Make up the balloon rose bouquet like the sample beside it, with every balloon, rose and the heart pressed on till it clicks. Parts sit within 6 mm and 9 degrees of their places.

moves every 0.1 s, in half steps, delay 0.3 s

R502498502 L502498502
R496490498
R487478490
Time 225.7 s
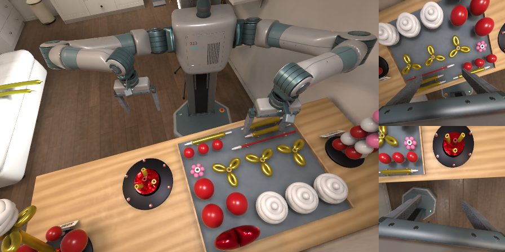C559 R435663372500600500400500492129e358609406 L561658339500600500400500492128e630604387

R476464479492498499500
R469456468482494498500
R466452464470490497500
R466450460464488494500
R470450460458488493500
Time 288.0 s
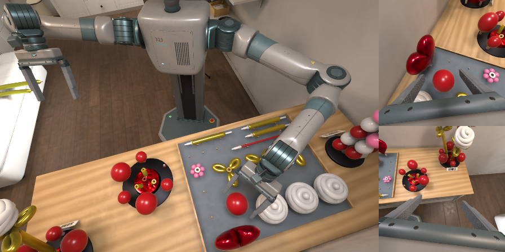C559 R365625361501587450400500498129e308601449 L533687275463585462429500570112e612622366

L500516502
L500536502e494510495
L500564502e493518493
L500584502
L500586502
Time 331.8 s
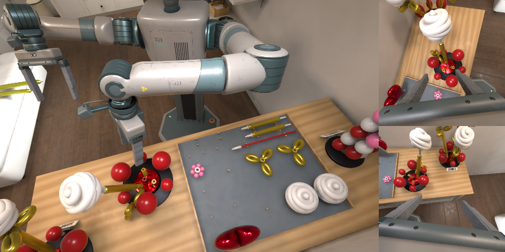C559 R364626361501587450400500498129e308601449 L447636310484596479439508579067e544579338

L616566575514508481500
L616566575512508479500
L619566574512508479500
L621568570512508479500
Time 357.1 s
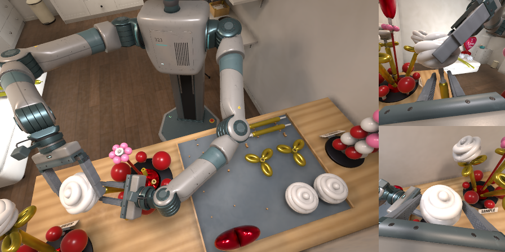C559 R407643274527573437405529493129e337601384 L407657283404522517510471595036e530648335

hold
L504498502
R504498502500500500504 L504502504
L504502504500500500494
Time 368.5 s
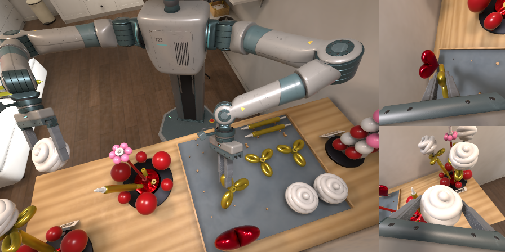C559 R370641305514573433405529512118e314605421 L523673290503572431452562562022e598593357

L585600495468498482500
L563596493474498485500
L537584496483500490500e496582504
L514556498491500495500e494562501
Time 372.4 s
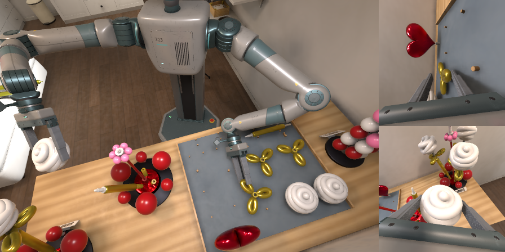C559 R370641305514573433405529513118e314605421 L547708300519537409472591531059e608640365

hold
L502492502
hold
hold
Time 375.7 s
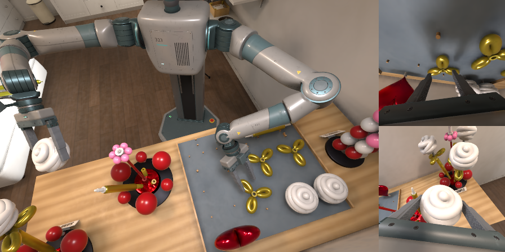C559 R370642305514573433405529513118e314605421 L550706297542572445576506565066e594616350

L502504502500500500500
hold
hold
L500512502
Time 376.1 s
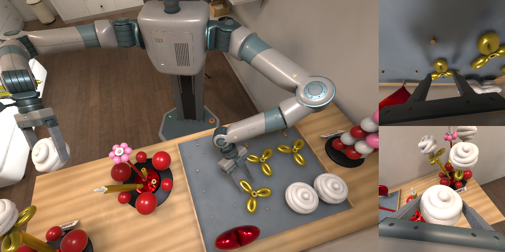C559 R370641305514573433405529513118e314605421 L550709297544572446577500563066e593618349

L500526502
L500538502
L502538502
L502528502
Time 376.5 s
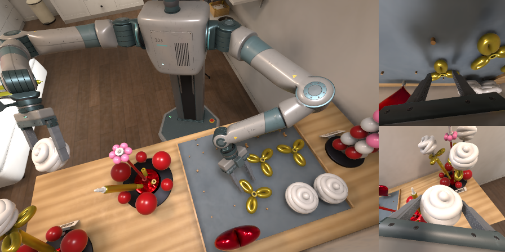C559 R370641305514573433405529513118e314605421 L550711297544572446577500563066e592618349

L502518502
hold
L500502502
hold
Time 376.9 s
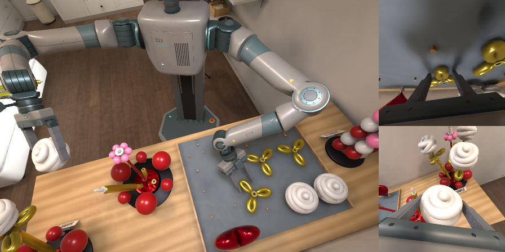C559 R370641305514573433405529513118e314605421 L550717297544572446577500564066e591622348

L500498500500500500473
hold
hold
hold
L500496502
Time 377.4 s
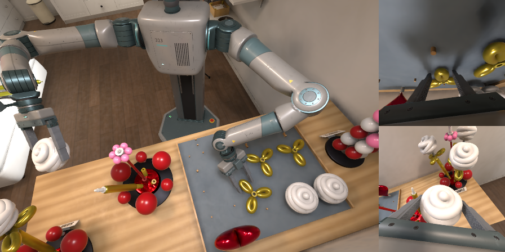C559 R370641305514573433405529513118e314605421 L550717297544572446577500563058e591623348

L502478502
L500456502
L500420502500504500500
L496392500500506500500e521434514
L491372495500510498500e520424516
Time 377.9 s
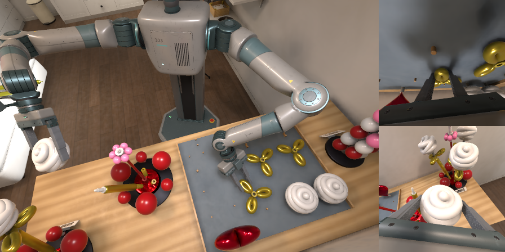C559 R370641305514573433405529513118e314605421 L550716297544572446577500563042e591621348

L477368489502514498500e513418513
L462372482502518498500e499424508
L447376472502520498500e486428500
L432384464502520500500e473432493
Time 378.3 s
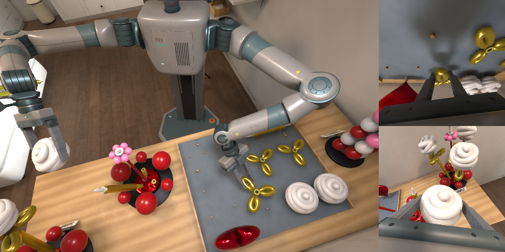C559 R370641305513573433405529512118e314604421 L549701297542572445579500561042e595613351

L422394459502518500500e456440483
L410404456502518500500e446442478
L403414453500518500500
L397420448500518500500
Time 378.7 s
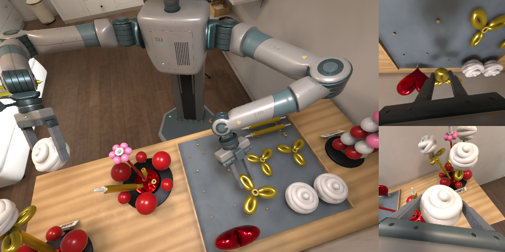C559 R370641305513573433405529513118e314604421 L540678292536573441586498551042e592598351

L395426446500518500500
L393428446500518500500
L391430448500518500500
L391430450500518500500
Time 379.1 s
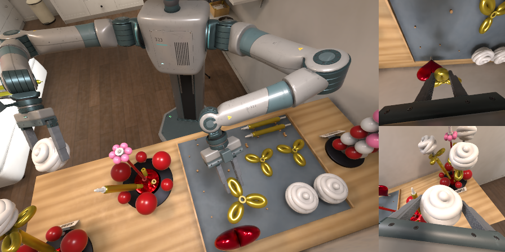C559 R370641305513573433405529513118e314604421 L523663283530573439591498542042e580589346

L391432452502518500500e412466480
L388434457502520500500
L383434463500520500500
L378436472500520500500
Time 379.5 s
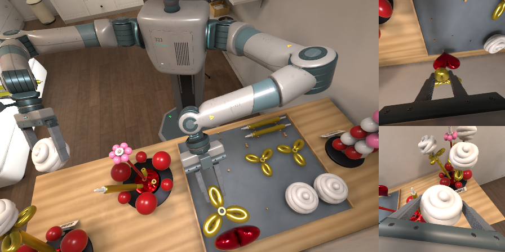C559 R370641305513573433405529513118e314604421 L505652274524574437595497532042e566584342

L375442482500518500500
L372448494500520500500
L371452502500520500500e400482495
L372456514500520500500
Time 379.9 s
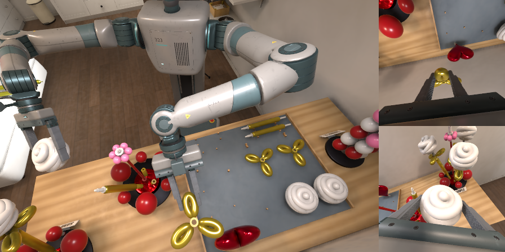C559 R370641305513573433405529513118e314605421 L484641267517575436598496521042e550579340

L371460522500518500500
L370466532502518500500
L371470538502518500500
L371472542502518502500e402492513
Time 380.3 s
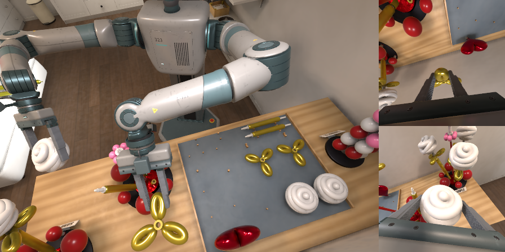C559 R370641305514573433405529513118e314604421 L465634267511575435599495511042e538576339

L372474546500518502500
L372478548500520500500
L371488552500520500500
L377508557502524500500
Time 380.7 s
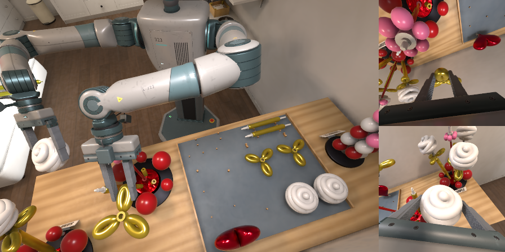C559 R370642305514573433405529513118e314605421 L440629273504576435600495500042e518574341

L389532560502524500500e426522512
L421564560502526500500
L458588556502524500500
L491588543
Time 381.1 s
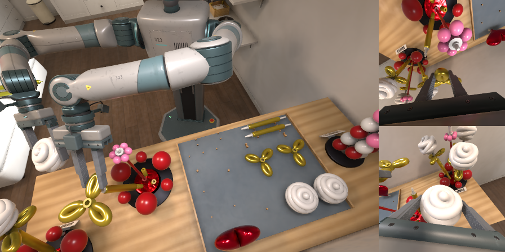C559 R370641305514573433405529513118e314604420 L420627281497576435599495490042e506575343

L509570527
L512542515
hold
hold
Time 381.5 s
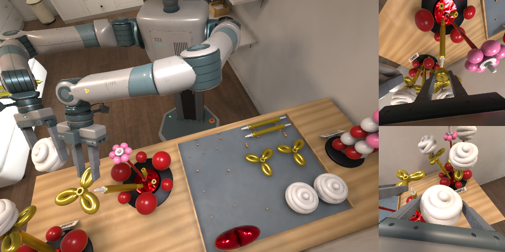C559 R370641305514573433405529512118e314604420 L409640290489577437597494476042e502580342

hold
L504498502500502500500
hold
hold
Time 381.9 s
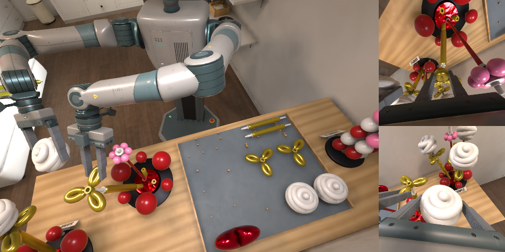C559 R370641305514573433405529513118e314604421 L411645291488577438597495475042e503582341

L508508505
L511518507
L513524510
L511520507
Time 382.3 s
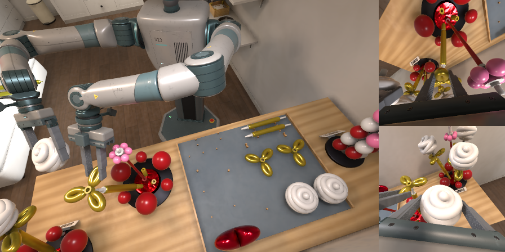C559 R370641305514573433405529513118e314604420 L411645291488577438597495474042e504582341

L509516507502500500500
L508512505504500496500
L504504502511500489500
L502498500518500480500
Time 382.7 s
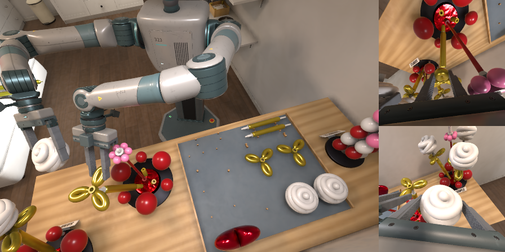C559 R370641305514573433405529513118e314604420 L412649292488577438597495474042e505584340

L498494500523500474500
L498494500525500473500
L500496502521500478500
L502498504514500485500
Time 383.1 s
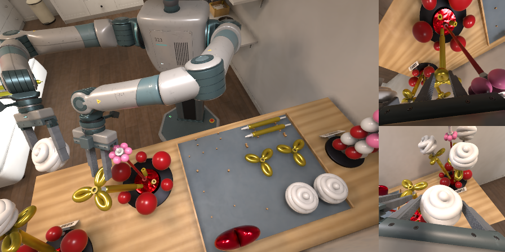C559 R370641305513573433405529513118e314604420 L413650292493582444596490474042e500585341

hold
L504498502502500498500
hold
hold
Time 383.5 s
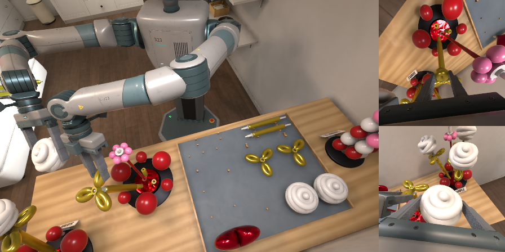C559 R370642305514573433405529513118e314604420 L412650292504588454594481472042e493586343

hold
L506508505e496504500
L509516507e498504498
L509518507
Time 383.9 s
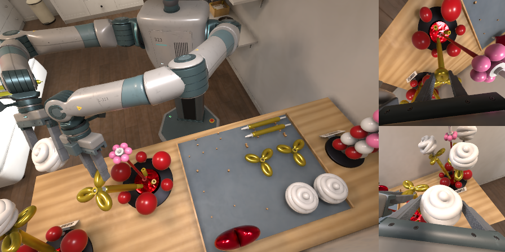C559 R370641305514573433405529512118e314604420 L412650292504589454594481472042e492586343

L507514507
L506508505
L504504504500500500524
L504500502
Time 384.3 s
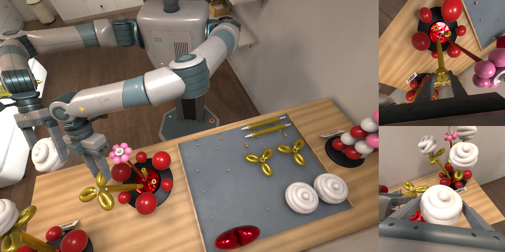C559 R370641305514573433405529513118e314604420 L413653293504589454594481472042e493586343

hold
hold
L504494504
L505478513
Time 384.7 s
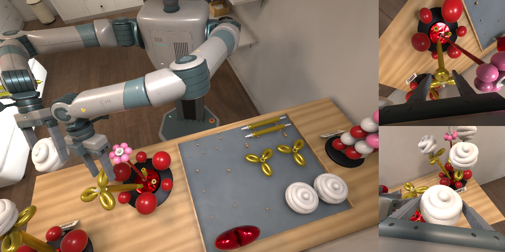C559 R370641305514573433405529513118e314604420 L413654293504589454594481472066e494587343

L504456523502498500500
L502424540507490507500
L498398556513480513500
L494380568516472520500e502444522
L492376572520468522500e501442526
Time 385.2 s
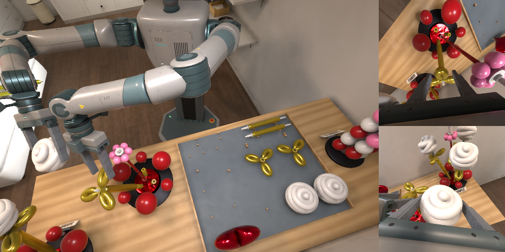C559 R370641305514573433405529513118e314604420 L413650295505589455594481472066e494585343

L492374574519466524500e501442528
L494376572521466525500e503448527
L501386564521466525500e510454521
L510398553521464527520e521462514
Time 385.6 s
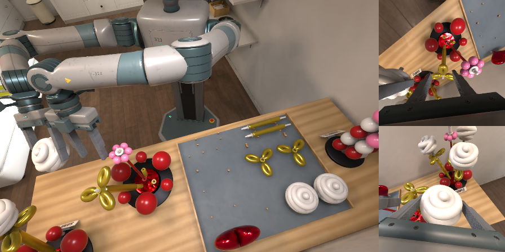C559 R370641305514573433405529513118e314604420 L412631306501593463599494487066e495576346

L524418539521464527500e536472502
L535436526521464527500
L547460511523464527500
L557480498523464527500
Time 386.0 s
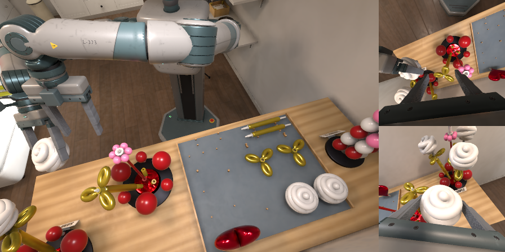C559 R370642305514573433405529513118e314604420 L412610317491597475599511510086e499565350

L571504480523464527500
L582524467521466527500e609540458
L592542452521466525500e620554457
L597556444521466525500e623564461
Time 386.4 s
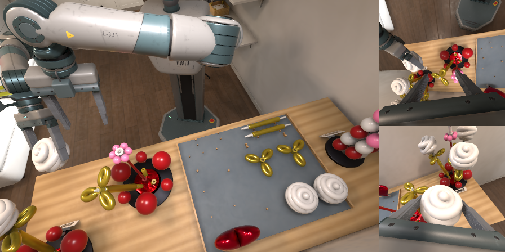C559 R370641305514573433405529512118e314604420 L419605318482597484593522530086e509565348

L599562439521466525500e623574465
L602568437519466524500e622578473
L602568437519468524500e619580481
L602566437519468524500
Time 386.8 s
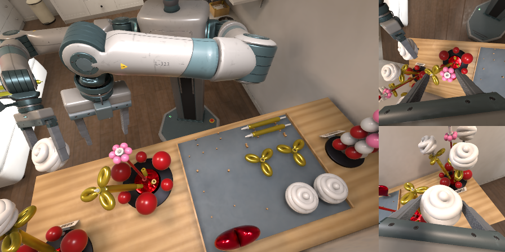C559 R370641305514573433405529512118e314604420 L434612310470595491580531551086e529572341

L602566435519468524500
L602566435520468522500
L602566435520468522500e594578508
L600564435519468524500e589574514
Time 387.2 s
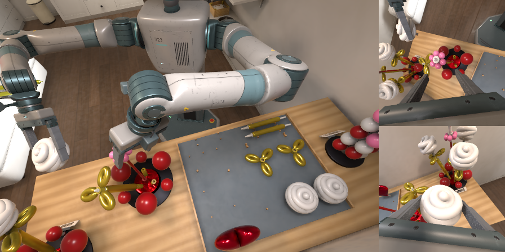C559 R370641305514573433405529513118e314604421 L453625297456590495561534571086e556589337

L600564433519466524500e583574517
R504496500 L602564433519466524500e576574521
R513492491 L602566433519466524500e568574522
R525488477 L602566433519468524500e560568523
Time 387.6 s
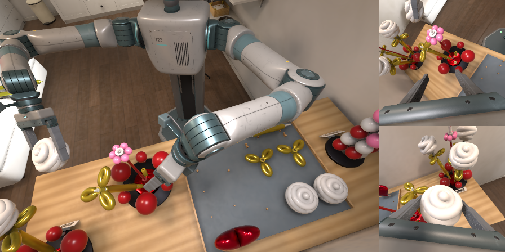C559 R370641305514573433405529513118e314604421 L467636287446584496544533583086e568599339

R547484455500496500500 L600566431519468524500
R565486439500492500500 L600564431519468524500
R583488427500488500500 L602566431519466524500
R589490421500484500500 L602564431519466524500
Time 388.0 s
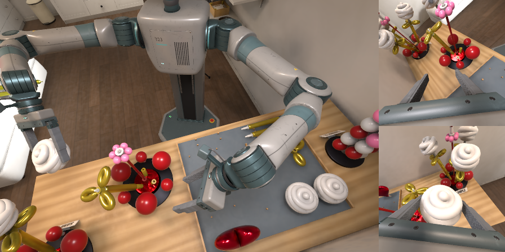C559 R372640303514573433405529512118e314604419 L484647275436576494523527594086e581611343

R593492422498484502500e559486404 L602564431518466522500e517552512
R593492422498482502500e563488406 L602562431518466522500e507550507
R591494424498484500500e566490411 L600564431518466522500e496546502
R587494427498484500500 L596560434518468522500e483548494
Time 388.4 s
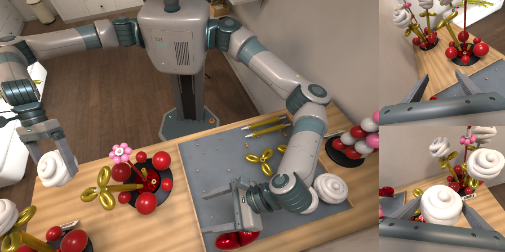C559 R388639289519573435404529504118e324601401 L504660261426566488498515599086e589624347

R571496442498486500500 L581552445516474520500e473536489
R553496458498490500500 L559538458510480515500e473528489
R529496479 L535520478505488509500
hold
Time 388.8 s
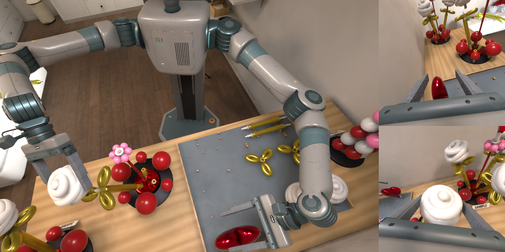C559 R401638277525573437404529496118e332599390 L519669251421559481480505598086e589630348

L502498502500498500500
hold
hold
hold
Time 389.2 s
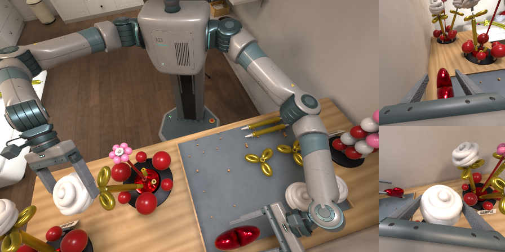C559 R406638273527573437405529493118e337599384 L525673246419555478474500596086e587633347

R500498502
R498496502
R496496502 L498496504
L498496504
R498498504
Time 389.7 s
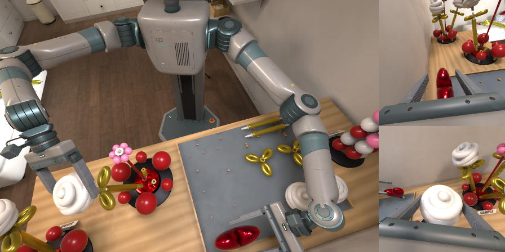C559 R406638273527573437405529493118e337599384 L525673247420555478473500596086e587633347

hold
hold
hold
R500504504
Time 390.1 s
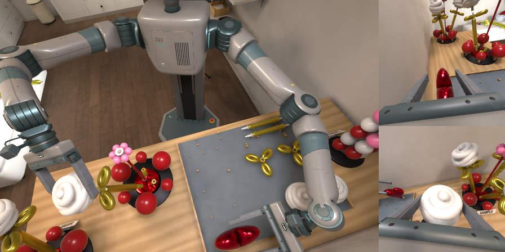C559 R406638273527573437405529493118e337599384 L525673247420555478473500596086e587633347

R501508506
R501514506
R503514506
R503516508
R505518509
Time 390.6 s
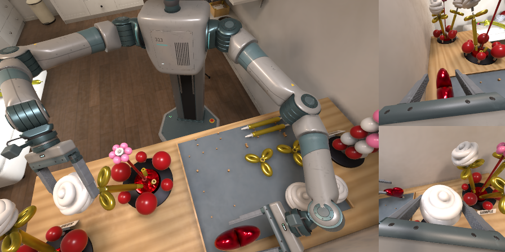C559 R406639273527573437405529493118e337599384 L525673247420555478473500596086e587633347

R507522511
R509524511
R505520509
hold
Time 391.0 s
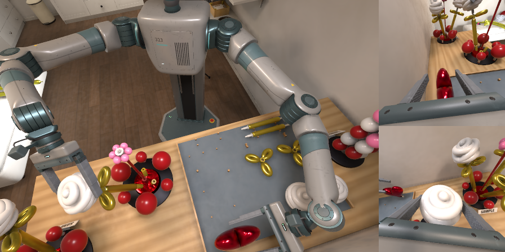C559 R407642274527573437405529493118e337601384 L525673247420555478473500596086e587633347

hold
R504516504
R500504500
R498492498
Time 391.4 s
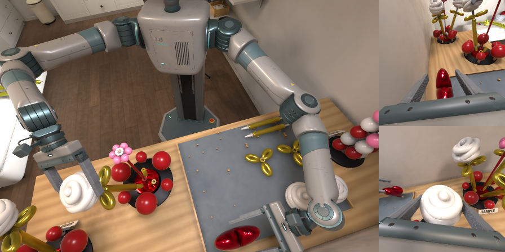C559 R407643275527572436405529493118e336601385 L524673247420555478474500596086e587633347

R496490498
R498488500
hold
hold
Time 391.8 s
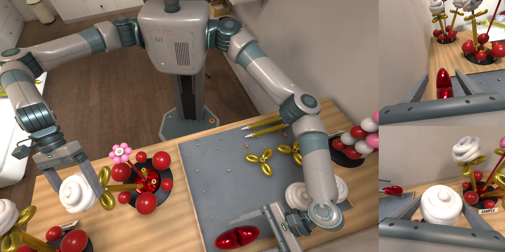C559 R407643274527573437405529493118e336601384 L525673247420555478473500596086e587633347

hold
hold
hold
L500518504
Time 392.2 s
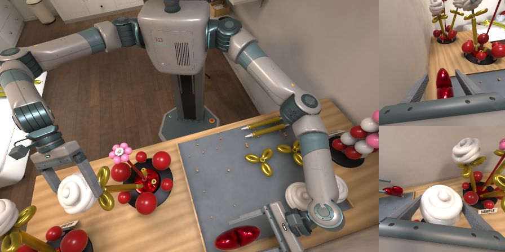C559 R407642274527573437404529493118e337601384 L525673247420555478473500596086e587633347

L500542504
L500580504
R500500502 L500602504500498498500
R502504504 L500602504
R503508506 L502582504
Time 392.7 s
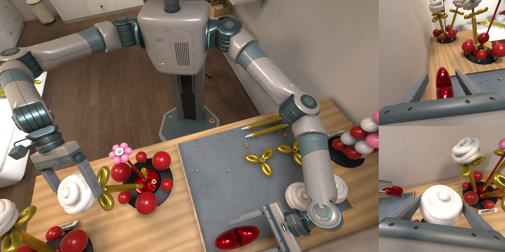C559 R407642274527573437405529493118e337601384 L525676247420555478474500596086e587635347

R503508506 L500550504
R501506506 L500526504
hold
hold
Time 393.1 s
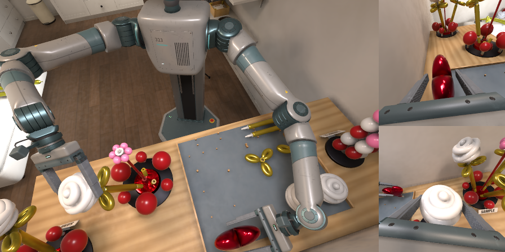C559 R407643274527573437404529493118e336601384 L525694247420556478473500596086e583644347

hold
R502502502500500500510 L500496502500500500467
hold
L500496504
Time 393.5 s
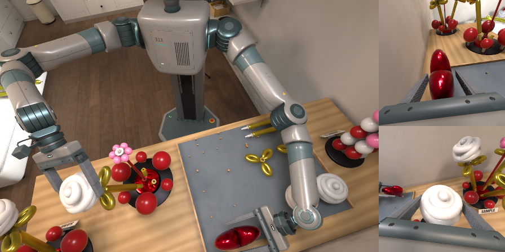C559 R407643274527573437404529493118e336601384 L525696247420556478473500596086e582645347

hold
R497496506 L500494504
R494484515 L500478504
R487468531 L498456504e505476494
